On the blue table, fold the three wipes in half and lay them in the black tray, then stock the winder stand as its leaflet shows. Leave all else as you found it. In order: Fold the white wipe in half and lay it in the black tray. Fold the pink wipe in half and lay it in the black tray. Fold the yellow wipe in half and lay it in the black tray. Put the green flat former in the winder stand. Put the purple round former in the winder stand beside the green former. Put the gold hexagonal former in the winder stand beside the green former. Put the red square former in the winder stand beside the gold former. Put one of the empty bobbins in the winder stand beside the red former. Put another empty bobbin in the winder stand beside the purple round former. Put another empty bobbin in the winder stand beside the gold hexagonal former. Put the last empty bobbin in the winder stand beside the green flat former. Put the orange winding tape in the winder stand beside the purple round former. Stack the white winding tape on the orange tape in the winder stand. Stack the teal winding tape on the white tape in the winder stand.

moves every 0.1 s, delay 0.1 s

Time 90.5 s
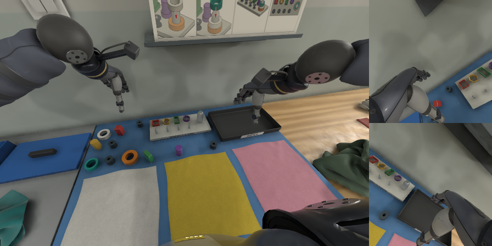C547 R554575330500600500479500598096t515488623i521606624m504606625r487607622l472604602e620511255 L446568336500600500521500402096t515512623i521394624m504394625r487393622l472396602e384546275 E488546

hold
E498490
E493466
E486433
E479402
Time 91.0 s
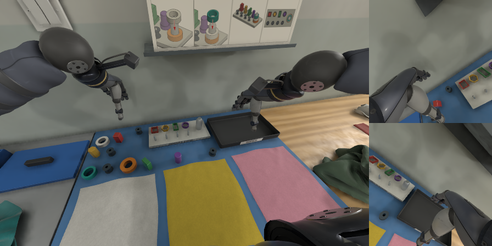C542 R553577330500600500477500597096t515488623i521606624m504606625r487607622l472604602e620513256 L445570335500600500523500403096t515512623i521394624m504394625r487393622l472396602e384548272 E487542

E475382
E474378
E477390
E483417
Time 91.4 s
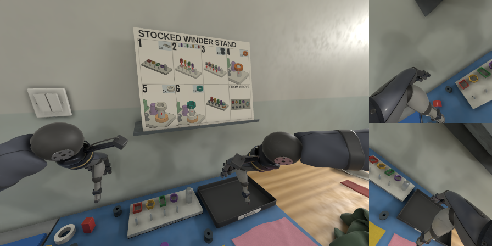C514 R541590335500600500467500595096t515488623i521606624m504606625r487607622l472604602e616525269 L434582329500600500532500405096t515512623i521394624m504394625r487393622l472396602e379560261 E481513

hold
hold
hold
hold
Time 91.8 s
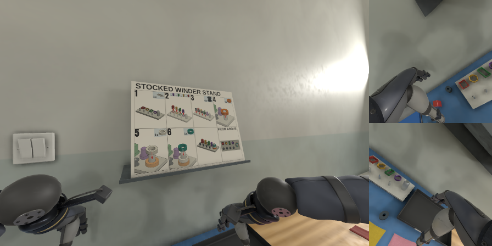C501 R537595339500600500463500593096t515488623i521606624m504606625r487607622l472604602e614530276 L429587328500600500537500407096t515512623i521394624m504394625r487393622l472396602e378565258 E478500

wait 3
E501503
E505520
E513549
E523583
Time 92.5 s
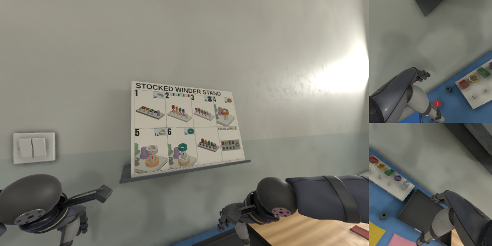C502 R537595339500600500464500593096t515488623i521606624m504606625r487607622l472604602e614530275 L430587328500600500536500407096t515512623i521394624m504394625r487393622l472396602e378565258 E478501

E531613
E536632
E538640
E537634
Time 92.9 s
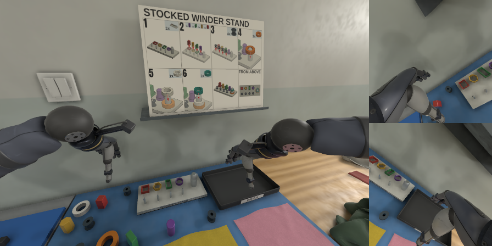C527 R550584331500600500475500597096t515488623i521606624m504606625r487607622l472604602e619519259 L442576333500600500525500403096t515512623i521394624m504394625r487393622l472396602e382554269 E485526

E532617
E524588
E514552
hold
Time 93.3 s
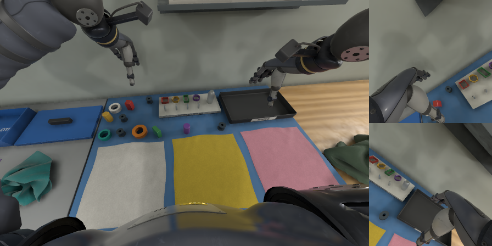C558 R565571325500600500489500599096t515488623i521606624m504606625r487607622l472604602e623506244 L458563343500600500511500401096t515512623i521394624m504394625r487393622l472396602e390541288 E494557

hold
hold
hold
hold
hold
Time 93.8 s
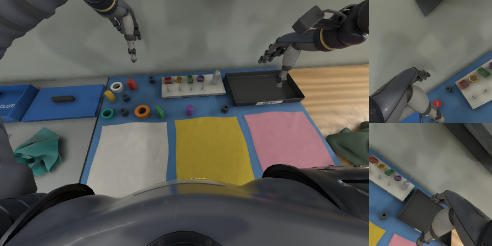C562 R567569325500600500491500600096t515488623i521606624m504606625r487607622l472604602e623504242 L461561345500600500509500400096t515512623i521394624m504394625r487393622l472396602e391539292 E495562

E499500
E486498
E461494
E430490
E399485
E374482
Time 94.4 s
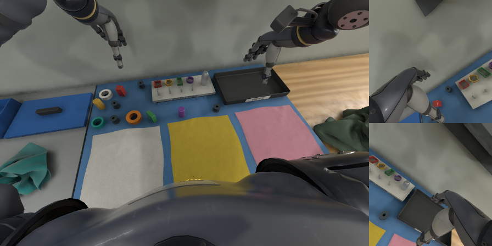C561 R553569333500600500477500597096t515488623i521606624m504606625r487607622l472604602e620505259 L445562338500600500523500403096t515512623i521394624m504394625r487393622l472396602e384540276 E487561

E356479
E347477
E348477
E359479
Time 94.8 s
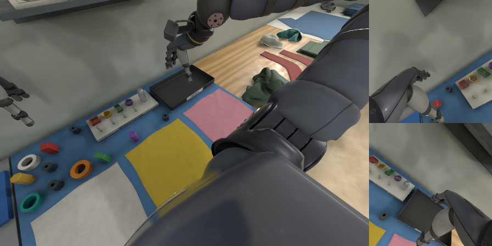C556 R485571343500600500427500568096t515488623i521606624m504606625r487607622l472604602e582507320 L393564287500600500573500432096t515512623i521394624m504394625r487393622l472396602e377542201 E453556

E379482
E406486
E439491
hold
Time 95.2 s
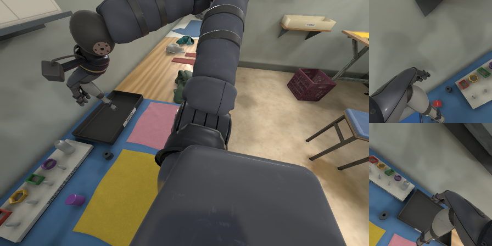C551 R425573316500600500402500518096t515488623i521606624m504606625r487607622l472604602e519509349 L377566219500600500598500482096t515512623i521394624m504394625r487393622l472396602e410544138 E420551

hold
hold
hold
hold
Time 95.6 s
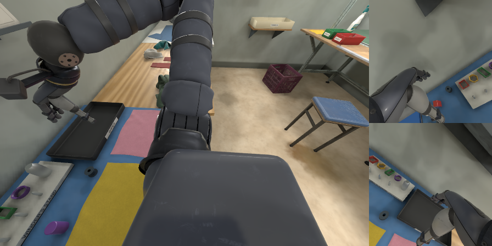C550 R415574308500600500400500507096t515488623i521606624m504606625r487607622l472604602e506509350 L379566206500600500600500493096t515512623i521394624m504394625r487393622l472396602e420544129 E414550

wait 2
E505500
E518500
E537500
E559500
E581500
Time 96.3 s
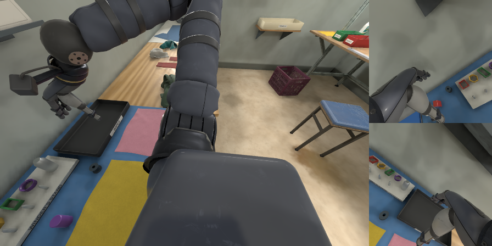C550 R421574313500600500401500514096t515488623i521606624m504606625r487607622l472604602e514509349 L378566214500600500599500486096t515512623i521394624m504394625r487393622l472396602e414544135 E418550

E603500
E622500
E639500
E653500
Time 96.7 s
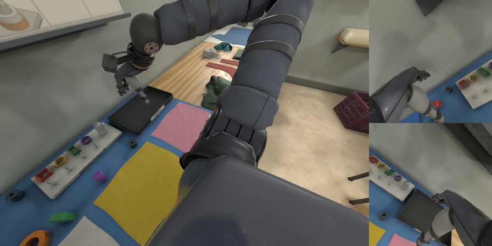C550 R463574337500600500415500553096t515488623i521606624m504606625r487607622l472604602e563509333 L383566265500600500585500447096t515512623i521394624m504394625r487393622l472396602e384544177 E442550

E665500
E674500
E679500
E681500
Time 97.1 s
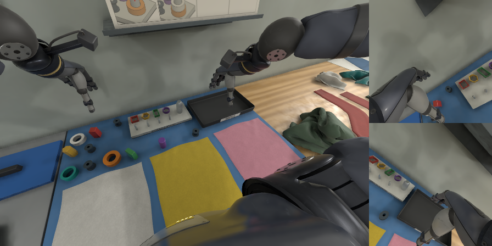C550 R544574335500600500470500595096t515488623i521606624m504606625r487607622l472604602e617509266 L436566331500600500530500405096t515512623i521394624m504394625r487393622l472396602e380544264 E482550

E680500
E676500
E668500
E656500
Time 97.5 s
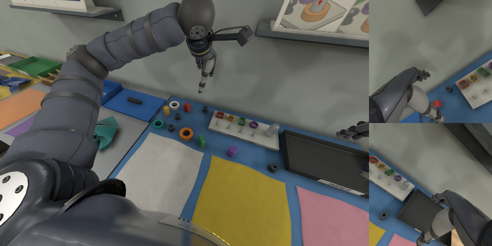C550 R609574270500600500547500588096t515488623i521606624m504606625r487607622l472604602e610509170 L531566345500600500452500412096t515512623i521394624m504394625r487393622l472396602e444544338 E528550

E642500
E626500
E607500
E586500
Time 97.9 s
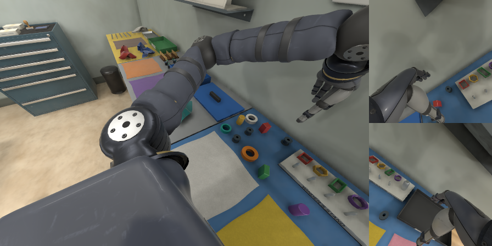C550 R613574194500600500591500541096t515488623i521606624m504606625r487607622l472604602e553509114 L597566301500600500409500459096t515512623i521394624m504394625r487393622l472396602e524544349 E566550

E563500
E540500
hold
hold
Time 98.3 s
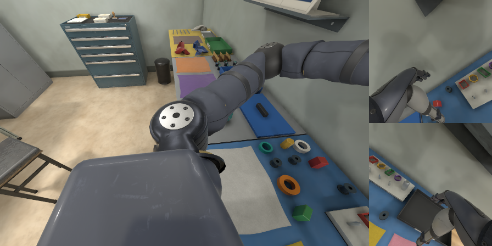C550 R597574160500600500600500510096t515488623i521606624m504606625r487607622l472604602e515509103 L616566266500600500400500490096t515512623i521394624m504394625r487393622l472396602e562544335 E584550

hold
hold
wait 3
E492500
E473501
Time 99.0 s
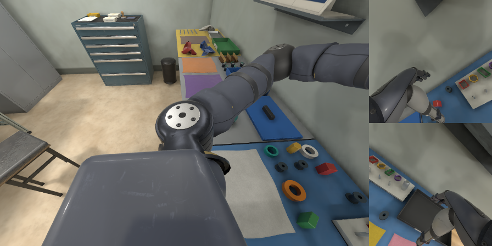C550 R595574157500600500600500507096t515488623i521606624m504606625r487607622l472604602e511509102 L617566263500600500400500493096t515512623i521394624m504394625r487393622l472396602e565544333 E586550

E444502
E413502
E385503
E364503
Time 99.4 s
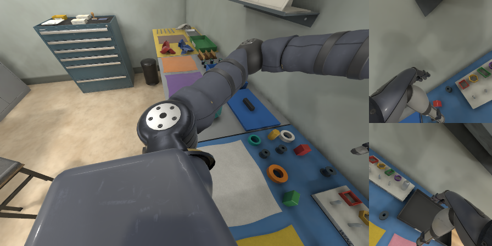C551 R607574178500600500596500527096t515488623i521606624m504606625r487607622l472604602e536509107 L607566286500600500404500473096t515512623i521394624m504394625r487393622l472396602e542544344 E574550

E349503
E344503
E347504
E360504
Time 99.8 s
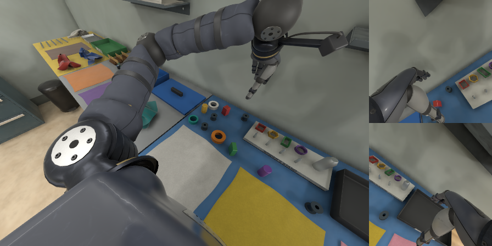C552 R615573251500600500562500579096t515488623i521606624m504606625r487607622l472604602e599509152 L551566338500600500438500421096t515512623i521394624m504394625r487393622l472396602e464544347 E538551

E381503
E408502
E441501
hold
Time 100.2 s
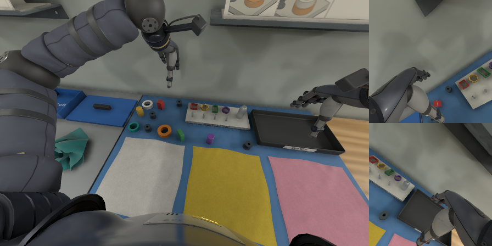C552 R584573308500600500511500599096t515488623i521606624m504606625r487607622l472604602e624508216 L484565348500600500489500401096t515512623i521394624m504394625r487393622l472396602e406543309 E506552

hold
hold
hold
hold
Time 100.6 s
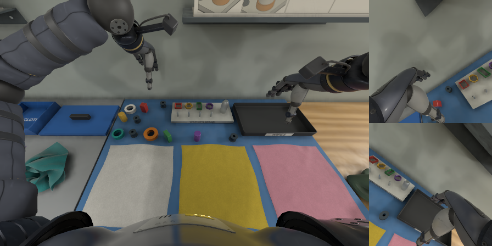C552 R575573316500600500500500600096t515488623i521606624m504606625r487607622l472604602e624508229 L471565346500600500500500400096t515512623i521394624m504394625r487393622l472396602e397543299 E500552

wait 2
B496500500
B487500500
B475500500
B463500500
